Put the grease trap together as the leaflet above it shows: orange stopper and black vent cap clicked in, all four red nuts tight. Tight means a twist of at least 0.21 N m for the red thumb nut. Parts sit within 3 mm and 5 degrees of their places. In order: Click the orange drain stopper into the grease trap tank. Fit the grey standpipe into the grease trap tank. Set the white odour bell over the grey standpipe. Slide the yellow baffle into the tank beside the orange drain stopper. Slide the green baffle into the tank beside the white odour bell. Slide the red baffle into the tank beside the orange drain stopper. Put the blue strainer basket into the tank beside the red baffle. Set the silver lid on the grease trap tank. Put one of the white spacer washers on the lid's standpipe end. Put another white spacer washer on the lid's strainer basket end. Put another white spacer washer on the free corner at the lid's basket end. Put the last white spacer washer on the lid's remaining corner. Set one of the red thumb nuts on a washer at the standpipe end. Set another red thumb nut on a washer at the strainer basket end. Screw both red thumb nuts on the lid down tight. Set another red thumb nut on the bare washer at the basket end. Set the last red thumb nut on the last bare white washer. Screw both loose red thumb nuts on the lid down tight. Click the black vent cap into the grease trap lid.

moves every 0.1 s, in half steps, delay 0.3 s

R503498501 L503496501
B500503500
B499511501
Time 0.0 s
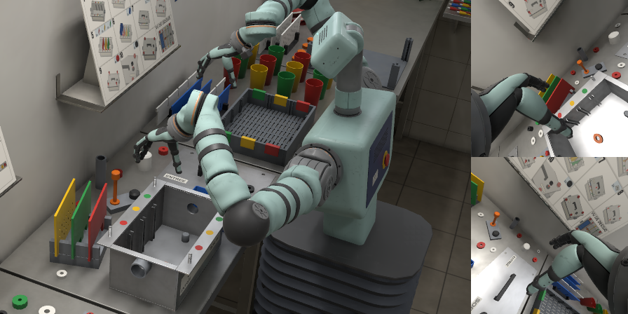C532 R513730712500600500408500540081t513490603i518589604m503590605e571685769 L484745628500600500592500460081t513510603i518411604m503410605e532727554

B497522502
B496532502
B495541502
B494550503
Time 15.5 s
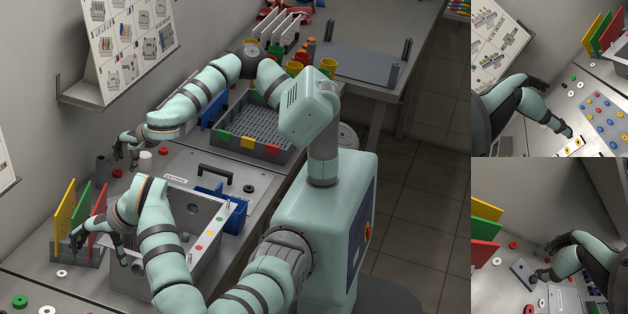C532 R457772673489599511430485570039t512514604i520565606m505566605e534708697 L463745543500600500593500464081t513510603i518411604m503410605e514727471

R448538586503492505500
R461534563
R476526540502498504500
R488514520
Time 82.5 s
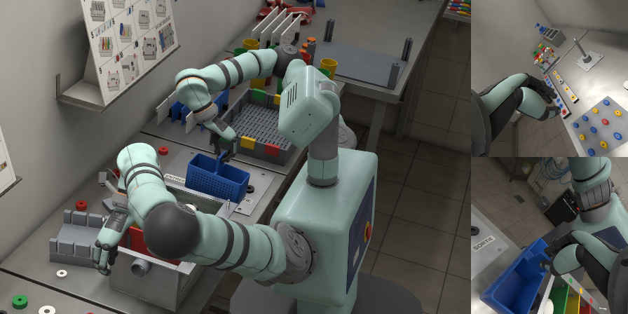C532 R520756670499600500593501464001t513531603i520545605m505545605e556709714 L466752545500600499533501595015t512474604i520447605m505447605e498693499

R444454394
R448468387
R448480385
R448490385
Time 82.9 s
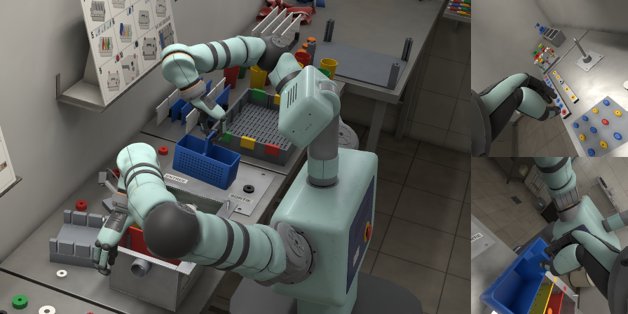C532 R509739652500600500594500465001t513531603i520545605m505545605e540703700 L466752545500600499533501595015t512474604i520447605m505447605e498693499

R450502384
R452512383
R455524388
R458538398
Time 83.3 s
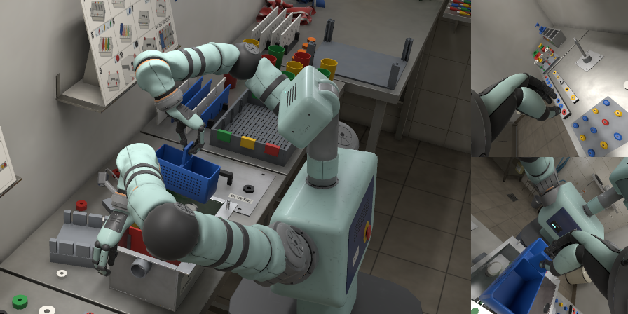C532 R497736627500600501594500465001t513531603i520545605m505545605e524703678 L466752544500600499533501595015t512474604i520447605m505447605e498693499

R466544418
R481542447
R491532475
R499514494
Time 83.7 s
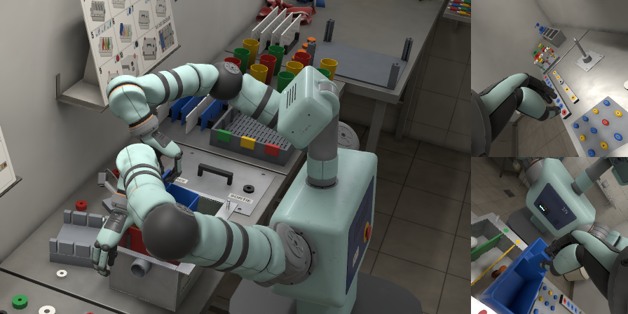C532 R487743603501600501594500465001t513531603i520545605m505545605e515708655 L466752544500600499533501595015t512474604i520447605m505447605e498693499

hold
hold
hold
hold
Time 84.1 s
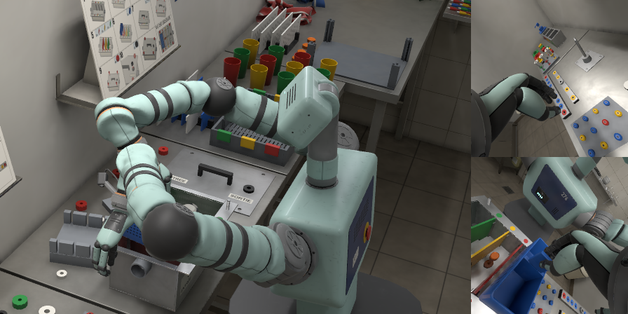C532 R484748598500600500594500465001t513531603i520545605m505545605e514711652 L466752545500600499533501595015t512474604i520447605m505447605e498693499

hold
hold
R505498504
hold
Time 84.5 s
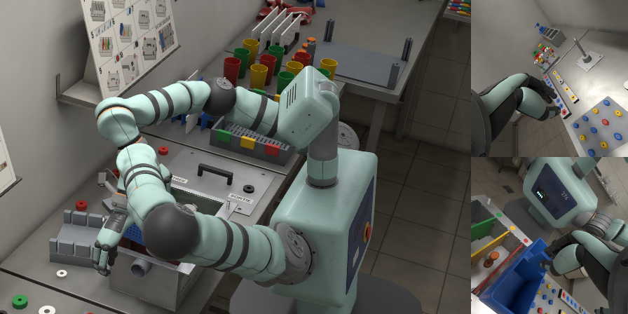C532 R484748598500600500594500465001t513531603i520545605m505545605e514711652 L466752544500600500533501595015t512474604i520447605m505447605e498693499

R505496502t504533481m498481487
hold
hold
R505506502495496494500
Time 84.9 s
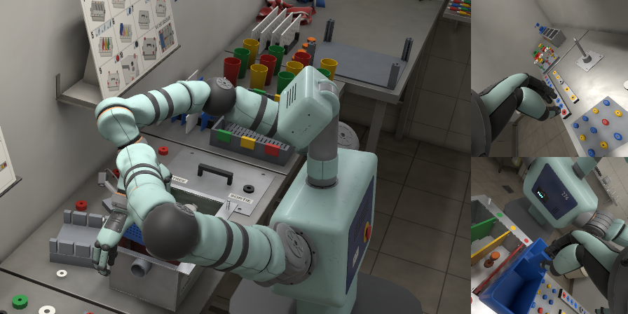C532 R484748598500600500594500465001t513531603i520545605m505545605e514711653 L466752544500600499533501595015t512474604i520447605m505447605e498693499

R504516503492492489500
R504524503494492492500
R504530503497496495500
R505532502
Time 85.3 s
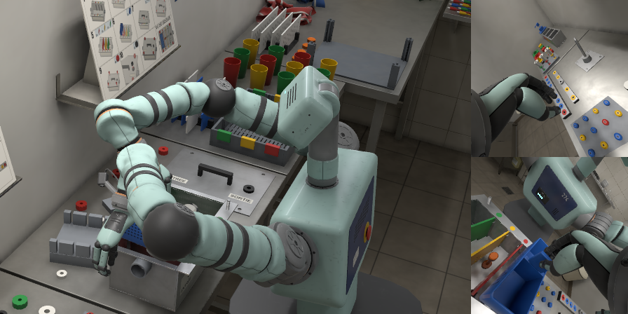C532 R485750598503600498594496467001t513531604i520545605m505545605e514712653 L466752544500600500533501595015t512474604i520447605m505447605e498693499

R505532502
R504530503
R503526501
R504514500
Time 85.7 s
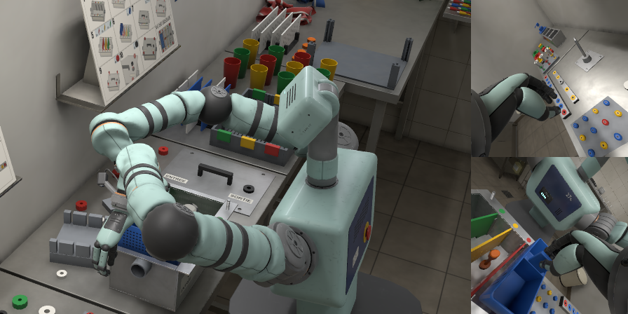C532 R485758598507600496595492469001t513531604i520545605m505545605e512718653 L466752544500600500533501595015t512474604i520447605m505447605e498693499

hold
hold
R504514503
R504532503
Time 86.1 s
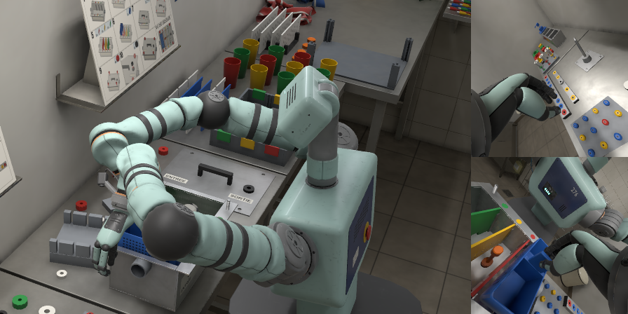C532 R485762598507600496595492469001t513531604i520545605m505545605e512720653 L466752544500600500533501595015t512474604i520447605m505447605e498693499

R504540503
R503542501
R504544500
R505544502
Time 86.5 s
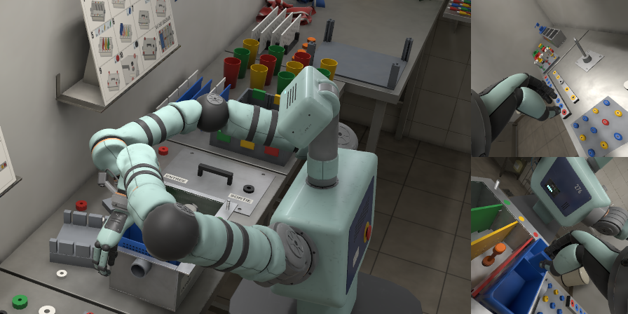C532 R485769598507600496595492469001t513531604i520545605m505545605e511724654 L466752544500600500533501595015t512474604i520447605m505447605e498693499

R505544502
R503542501t503526487i497486493m499485491
R503530501t501509497i499495498m500495498
R504518503t500499500i499501500m500501500
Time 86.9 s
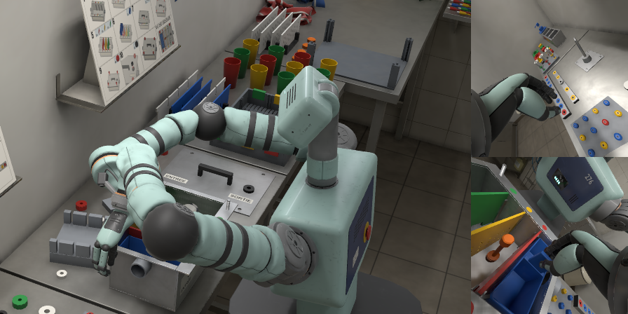C532 R485779598507600496595492469001t513531604i520545605m505545605e510730654 L466752544500600500533501595015t512474604i520447605m505447605e498693499

hold
Rt500499499i499502500m500502499
R504498500t500499500i500503500m500502500
Rt500496500i500507500m500507500
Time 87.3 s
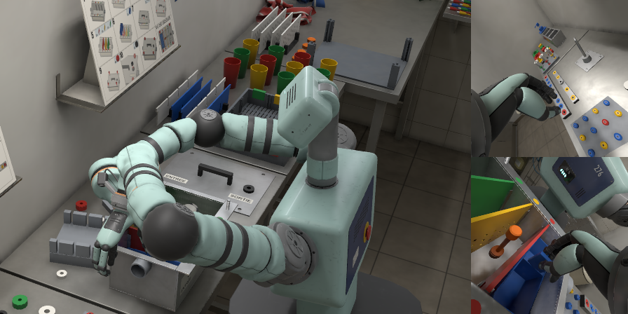C532 R485785598507600496595492469005t513528604i521546605m505546606e510733654 L466752544500600500533501595015t512474604i520447605m505447605e498693499

Rt500493500i500508500m500508500
Rt500495500
R504496503t500498500
R504482503
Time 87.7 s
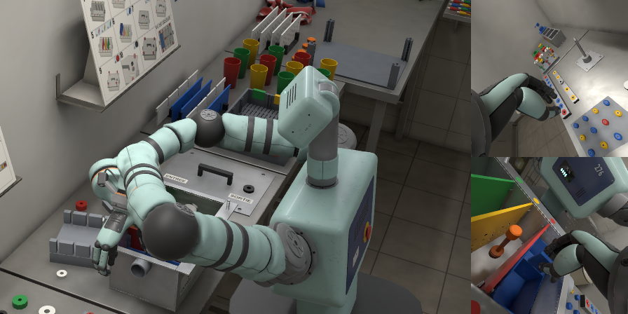C532 R485785598507600496595492469015t513525604i520552605m505552605e510733654 L466752544500600500533501595015t512474604i520447605m505447605e498693499

R503462501i500501500m500502500
R505454506498502501500t500494500i500507500m500507500
R511454517498506501500m500507500
R521456541500516500500
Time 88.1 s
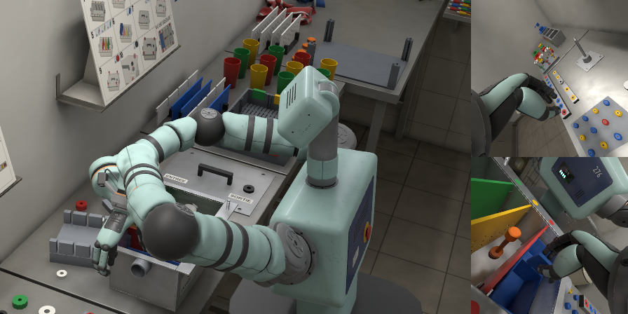C532 R485781598507600496595492469020t513522604i520555605m505555605e510731654 L466752544500600499533501595015t512474604i520447605m505447605e498693499

R534456573501528502500
R542460598501540502500
R546466614502550499500
R545478621502554499500t500499501
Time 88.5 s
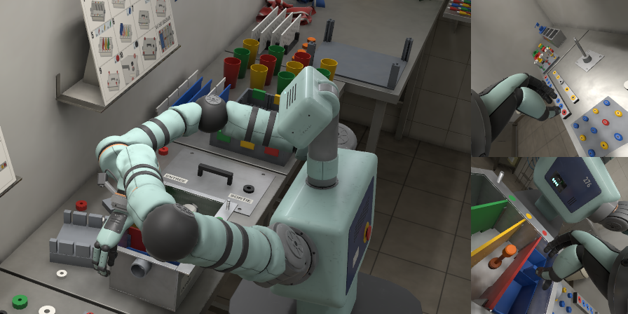C532 R488773604505600495592493461032t513517604i520562605m505562605e512728663 L466752544500600500533500595015t512474604i520447605m505447605e498693499

R545488623502556499500
R542496623504556498500
R537506623504556498500
R536516624504556498500
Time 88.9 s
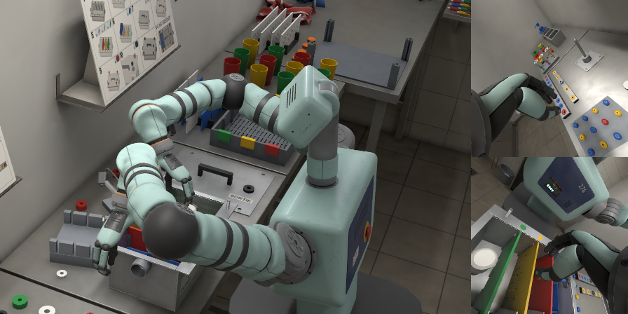C532 R497767630502600495570495429034t513516604i520562605m505562605e525728694 L466752545500600500533501595015t512474604i520447605m505447605e498693499

R534520625504554498500
R533526623504552500500
R531532619504548500500
R528536617502546499500
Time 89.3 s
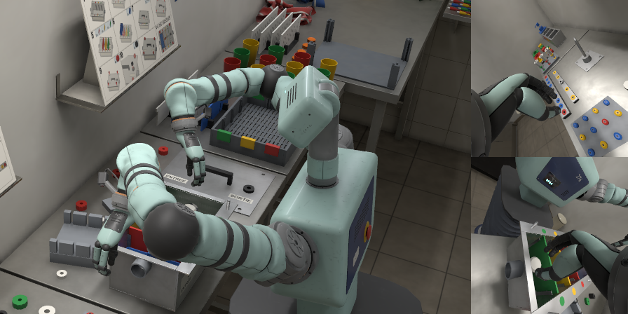C532 R505769657500600496534496406034t513516605i520562605m505562605e551729717 L466752545500600500533501595015t512474604i520447605m505447605e498693499

R527540615502544499500
R528542614504538498500
R528546614504534498500
R526550609504530498500
